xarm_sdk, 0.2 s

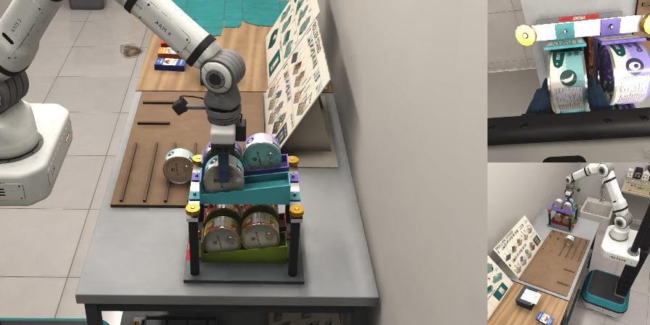R 579 -210 242, 0 0 -100, 1 100 0, 43. Base. Camera 616 -1439 1044, 0 84 -54, 100 0 1
arm.set_servo_cartesian([579.3, -210.2, 241.6, 179.9, 0.0, 179.5])
arm.set_gripper_position(332)
base.move(0.0, 0.0, 0.0)

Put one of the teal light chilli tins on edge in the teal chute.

arm.set_servo_cartesian([578.9, -210.2, 241.4, 179.9, 0.0, 179.5])
arm.set_gripper_position(450)
